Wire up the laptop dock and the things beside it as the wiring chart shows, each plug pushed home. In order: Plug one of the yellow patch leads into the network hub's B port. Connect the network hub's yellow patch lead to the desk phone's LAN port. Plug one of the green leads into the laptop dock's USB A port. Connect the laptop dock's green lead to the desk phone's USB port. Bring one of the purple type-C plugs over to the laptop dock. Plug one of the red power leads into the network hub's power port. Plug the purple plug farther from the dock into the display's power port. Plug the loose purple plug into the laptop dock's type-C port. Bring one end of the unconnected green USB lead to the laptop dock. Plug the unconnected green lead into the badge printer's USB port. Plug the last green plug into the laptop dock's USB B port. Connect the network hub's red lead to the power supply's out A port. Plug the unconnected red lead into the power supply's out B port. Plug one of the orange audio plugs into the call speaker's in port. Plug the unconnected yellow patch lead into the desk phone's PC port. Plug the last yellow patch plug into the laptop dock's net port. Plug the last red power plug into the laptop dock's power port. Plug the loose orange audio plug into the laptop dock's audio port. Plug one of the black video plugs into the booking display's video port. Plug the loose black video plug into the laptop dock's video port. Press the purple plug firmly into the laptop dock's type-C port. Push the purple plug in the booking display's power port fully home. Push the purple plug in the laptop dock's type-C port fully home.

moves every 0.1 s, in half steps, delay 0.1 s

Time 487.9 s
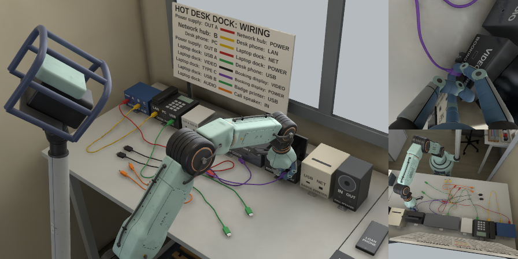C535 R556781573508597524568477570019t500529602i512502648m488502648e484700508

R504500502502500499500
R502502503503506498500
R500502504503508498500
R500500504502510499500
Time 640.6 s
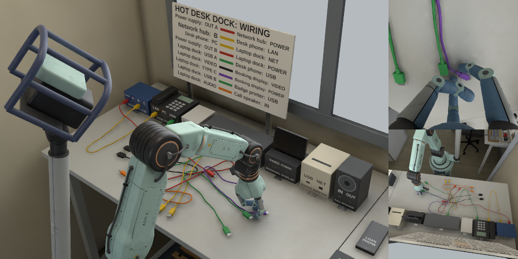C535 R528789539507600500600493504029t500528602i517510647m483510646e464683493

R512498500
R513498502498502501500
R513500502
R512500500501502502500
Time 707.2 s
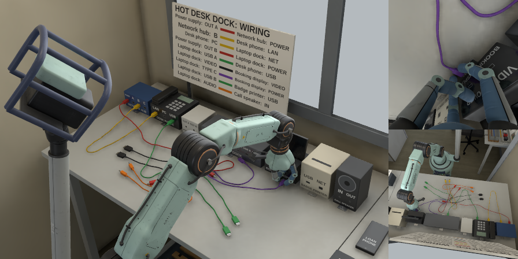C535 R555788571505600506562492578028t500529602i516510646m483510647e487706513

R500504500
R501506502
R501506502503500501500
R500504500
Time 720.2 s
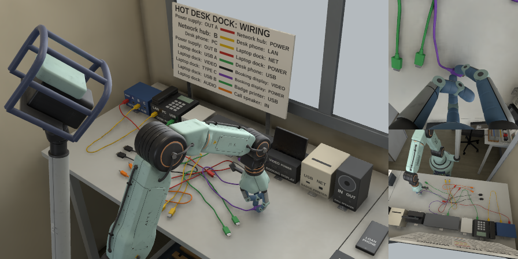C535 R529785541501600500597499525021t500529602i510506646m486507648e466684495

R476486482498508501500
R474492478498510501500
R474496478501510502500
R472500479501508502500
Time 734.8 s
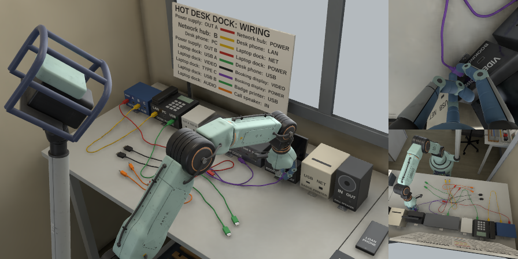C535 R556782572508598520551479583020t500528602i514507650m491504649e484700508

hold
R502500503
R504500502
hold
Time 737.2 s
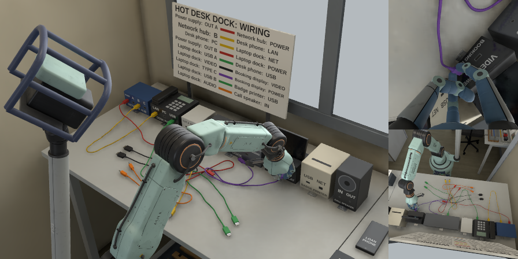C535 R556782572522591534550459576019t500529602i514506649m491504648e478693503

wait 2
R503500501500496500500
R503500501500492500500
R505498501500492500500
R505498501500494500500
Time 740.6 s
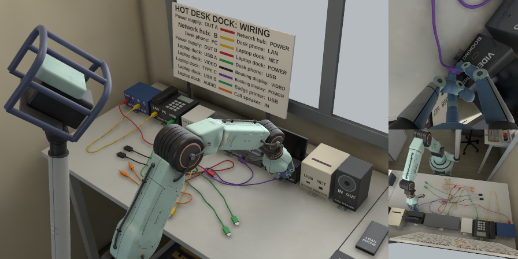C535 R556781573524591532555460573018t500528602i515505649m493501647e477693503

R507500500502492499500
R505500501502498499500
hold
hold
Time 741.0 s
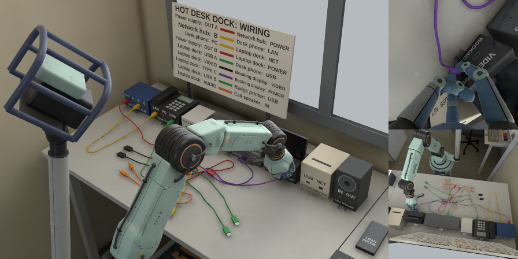C535 R557781573523591534552459575018t500529602i515505649m493501647e478693503

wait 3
R505500501500498500500
R507500500500496500500
hold
R505500504501504497500
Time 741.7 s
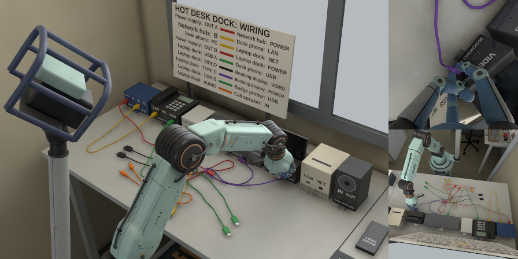C535 R557781573522592534551460576018t500528602i516504649m493501647e478693503

R503500505501510497500
R501498506500514500500
R502500508500514500500
R502500508502514499500
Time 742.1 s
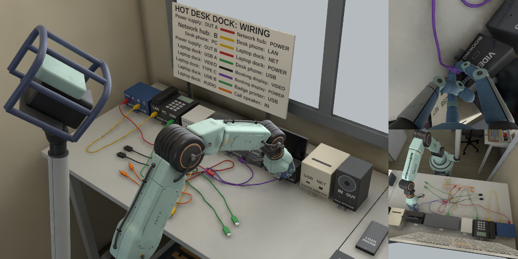C535 R557781573524591532555460573018t500529602i516504649m493500647e478693503

R501500506502514499500
R503500505500506500500
R505500501500496500500
R507500500500492500500
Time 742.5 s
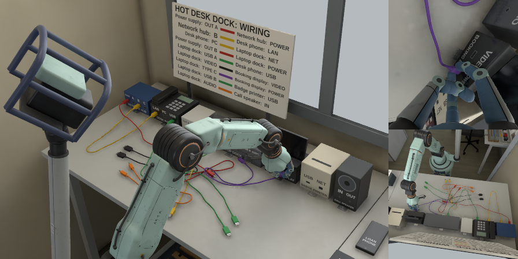C535 R556781574526591531560459569018t500528602i516504649m493500646e477693504

R507500500499492498500
hold
R505500501502502499500
hold
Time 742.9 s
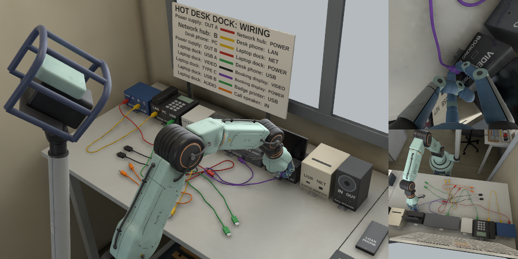C535 R557781574525592532557460572018t500528602i516504649m493500646e477693504

hold
hold
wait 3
R507500500
hold
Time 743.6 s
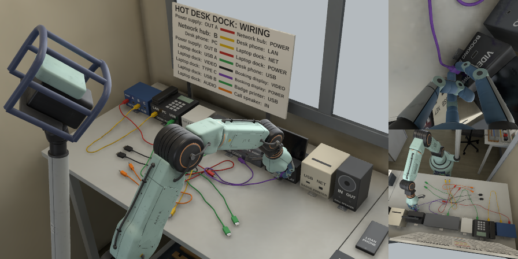C535 R557781574525591532557459571018t500528602i516504649m493500646e477693504

hold
hold
R507500500
hold
R509502499
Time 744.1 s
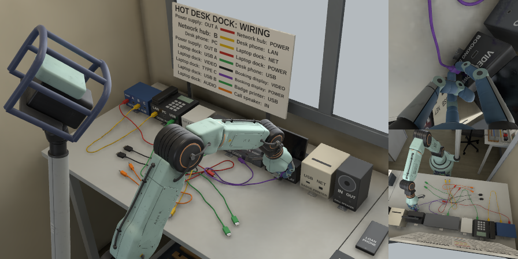C535 R557781573525591532557459571018t500529602i516504649m494500646e477693504

hold
Rm499506500
Rm498510500
Rm499514500
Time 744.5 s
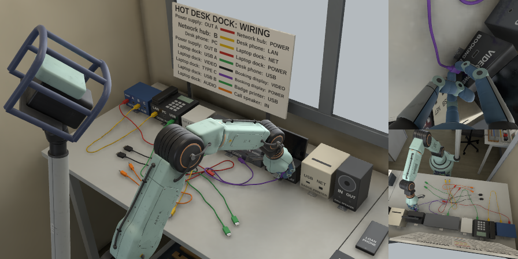C535 R557781573525591532557459571018t500528602i516503649m492500647e477693504

Ri484503493m510511496
Ri489505496m517501493
Ri491505497m516499494
R504498502
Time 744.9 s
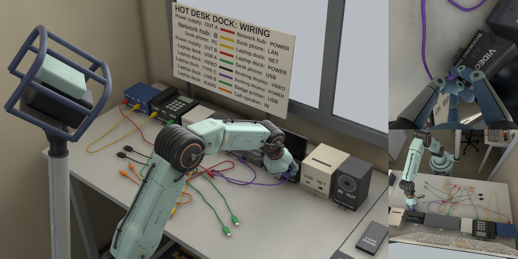C535 R558782573526591532558459571019t500528602i504500644m484513649e478693504

hold
hold
R501498502
R500498500
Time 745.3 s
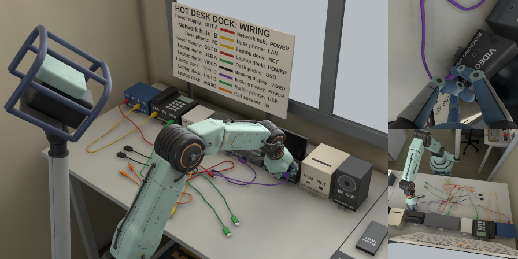C535 R558781573526591532558459570019t500529602i505499644m485513649e478693504

R499500498
R497500495
R494500494
R493502492
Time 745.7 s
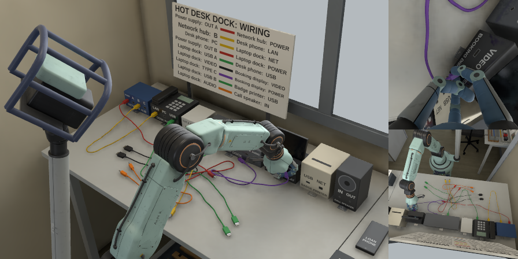C535 R557781572526591532558459571020t500528602i505500645m487517649e477693503

R491504489
R489504485i491504497m511492495
R486506485i492505497m510492495
R488504488i493505498
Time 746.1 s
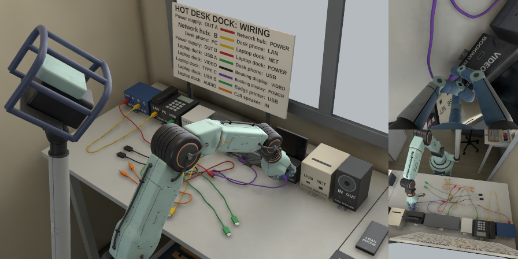C535 R555782570526591532558459571020t500529602i504500644m488518649e476691502

R493504492
Rm510492495
R500500500498500501500
R500500500
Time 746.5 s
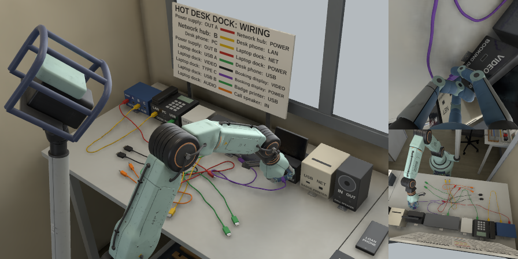C535 R554783568526591532558459571020t500528602i504500644m487518649e474690501

hold
hold
hold
hold
hold
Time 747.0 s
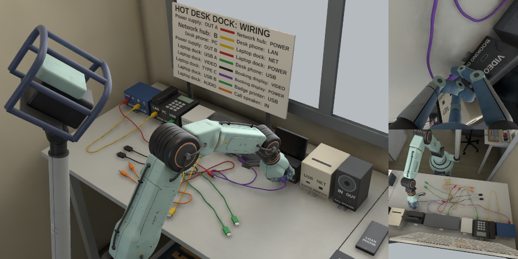C535 R554783568526591531558460571020t500529602i504500644m487518649e475690501

hold
hold
hold
hold
hold
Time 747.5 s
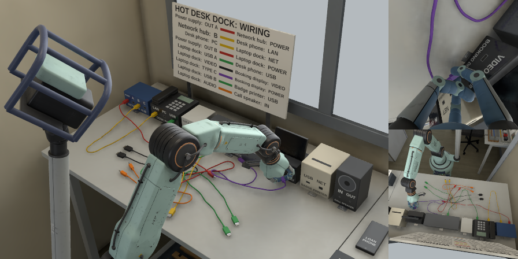C535 R554783568526591531558460571020t500528602i504500644m487517649e475690501

hold
hold
hold
hold
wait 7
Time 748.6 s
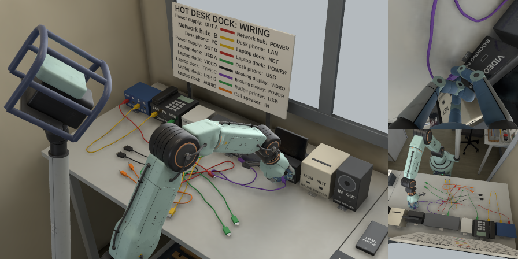C535 R554783568526591531558460571020t500529602i504500644m487517649e475690501

hold
hold
hold
hold
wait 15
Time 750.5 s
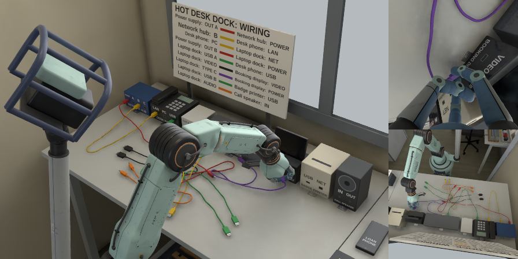C535 R554783568526591531558460571020t500528602i504500644m487517649e475690501

hold
hold
hold
hold
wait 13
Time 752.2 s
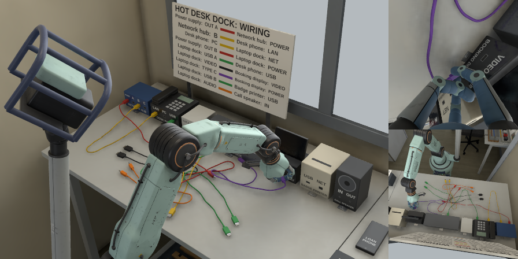C535 R554783568526591531558460571020t500529602i504500645m487517649e475690501

hold
hold
hold
hold
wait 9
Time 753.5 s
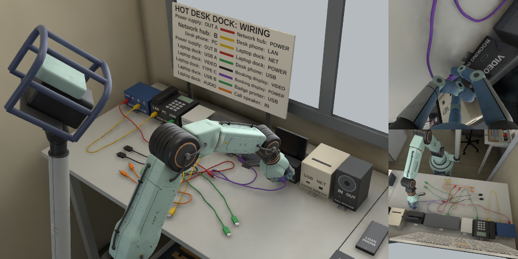C535 R554783568526591531558460571020t500528602i504500645m487517649e475690501

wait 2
R498502497
R494504494
R487504489
R481506483500502500500
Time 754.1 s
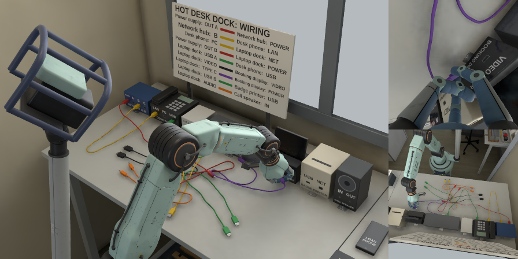C535 R553784567526591531558460571020t500529602i504500645m487517649e474690501

R478506478500508500500
R474504476500516500500
R473500477500522500500
R475500477500524500500
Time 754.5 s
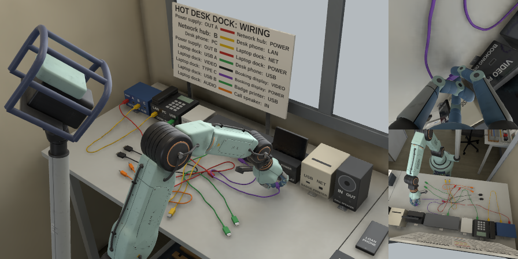C535 R548785563528591529564459566020t500528602i504500645m487517649e470687498

R476500479500526500500
R476500479500528500500
R477500481500530500500
R477500481500532500500
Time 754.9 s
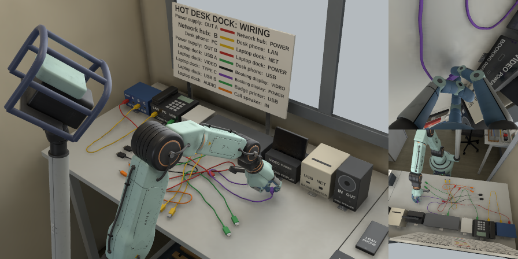C535 R542785558534591523575459551020t500528602i504500644m487517649e465683495

R477500481499532503500
R479498480499532503500
R480500482500534500500
R480500482500534500500
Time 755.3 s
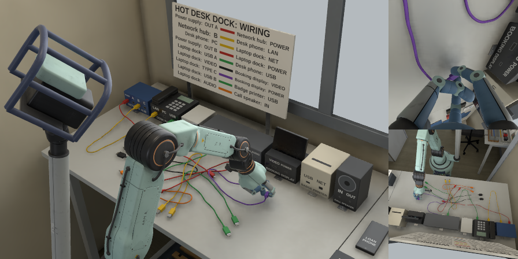C535 R538784553538591514586459531020t500529602i504500644m487517649e461682493

R478500483500532500500
R478500483500532500500
R478500483498534501500
R480500482498534501500
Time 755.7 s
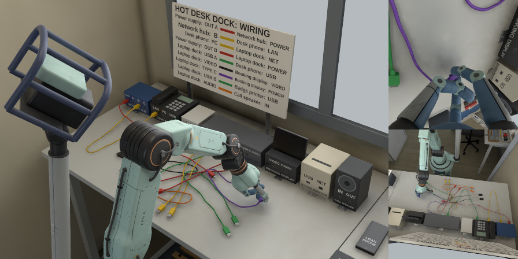C535 R533784549541591504591459509020t500528602i504500644m487517649e459681492

R480502482500532500500
R479502480500530500500
R477502481500530500500
R476502479500530500500
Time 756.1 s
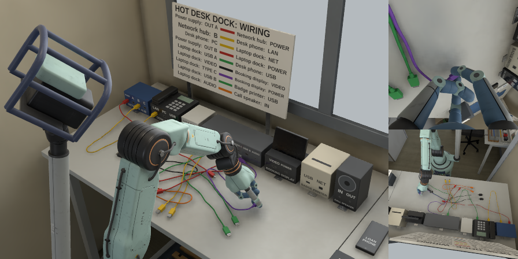C535 R528785544540591494590459487020t500529602i504500644m487518649e458680491

R476502479501528502500
R476502479499526503500
R475504477498522501500
R475506477500518500500
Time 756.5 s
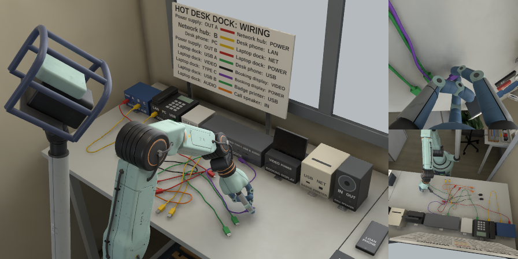C535 R523785539538592486586460468020t500528602i504500644m487518649e456680490

R478508478500510500500
R482508481
R486508487
R492506493
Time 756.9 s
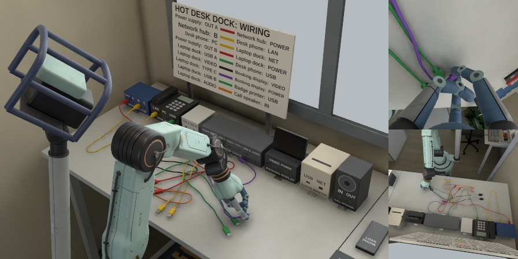C535 R518787535537591484583459463020t500528602i504500644m488518649e454678488

hold
R500500500500502500500
R500500500
hold
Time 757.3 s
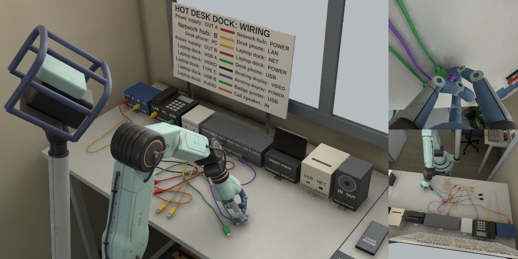C535 R518787534537591483583459462020t500529602i504500644m488518649e454678488

hold
R500502500
R499502498504498500500
R499502498511498498500
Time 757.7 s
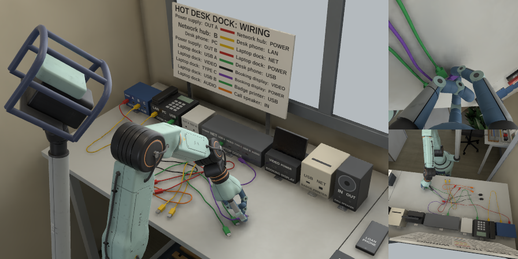C535 R518788534537591484583460462020t500528602i504500644m488518649e454678488

R499502498513500499500
R499502498516500500500
R499504498518498499500
R499502498517498497500
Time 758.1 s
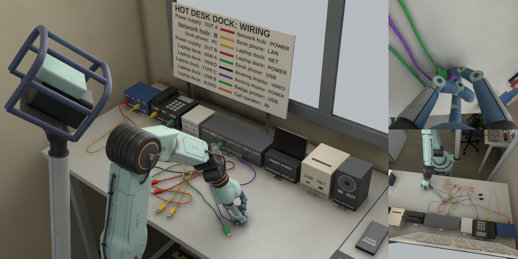C535 R517788534538592494583463458020t500529602i504500644m488518649e452677485

R499502498512498497500
R499502498508500498500
R500502500504500500500
hold
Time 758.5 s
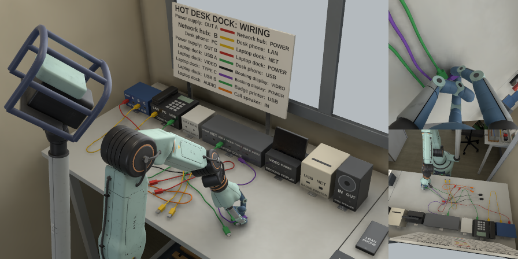C535 R517789534540592502583465456020t500528602i504500644m488518649e450676481

hold
hold
Ri513507502m494503500
Ri511506500m491505500
